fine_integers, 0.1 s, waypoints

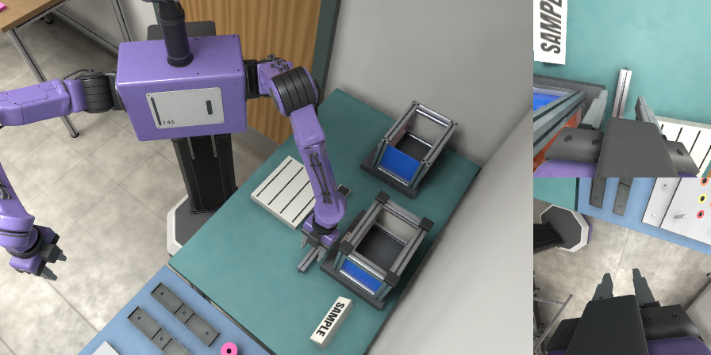R 531 -328 297, 1 0 -100, 95 -32 0, 38. L 477 321 76, 15 -16 -98, -71 -70 0, 52. Base. Camera 937 111 1239, -53 8 -84, 13 99 1
53064,-32837,29716,25513,18326,93,3758,47675,32074,7588,28013,-11762,3038,5152,0,0,0

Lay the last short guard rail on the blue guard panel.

53042,-32889,29701,25527,18342,114,3758,47664,31950,5774,28020,-11745,3046,5152,-1,-2,-1
